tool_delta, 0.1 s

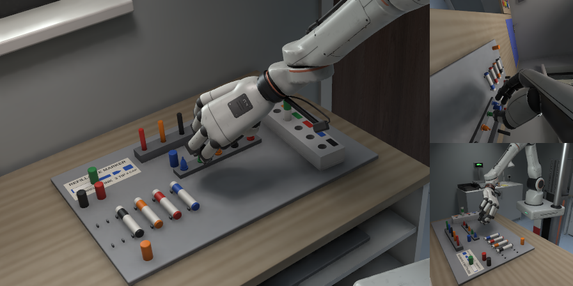R -66 761 1094, -33 78 54, -84 1 -54, 25, tips 21 44 177, 34 90 179, 9 89 178, -14 57 93, -31 55 85. Base. Camera 858, -5 56 82, 100 9 0

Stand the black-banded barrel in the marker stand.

R502531501498511500499t500500501r500500499l500500500 B500500500
